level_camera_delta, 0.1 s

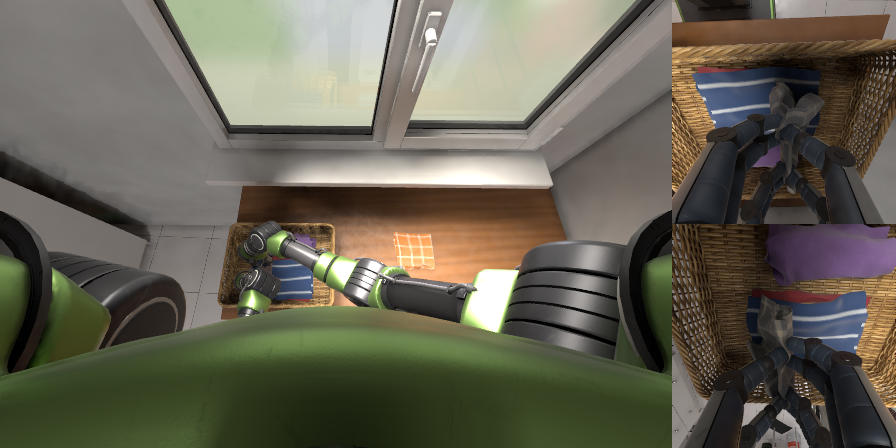R -272 919 208, 0 100 -7, 99 1 12, 0, tips 0 -5 145, 12 11 145, -12 8 147. L -270 919 131, 0 99 12, -99 -2 14, 0, tips 0 4 144, 12 -9 144, -12 -6 147. Base. Head 0 69. Camera 1071, 0 93 36, 100 0 0

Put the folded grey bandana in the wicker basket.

R521514500500500501500t500520488i500486494m500482491 L521514501500500500500t500482490i500510496m500518491
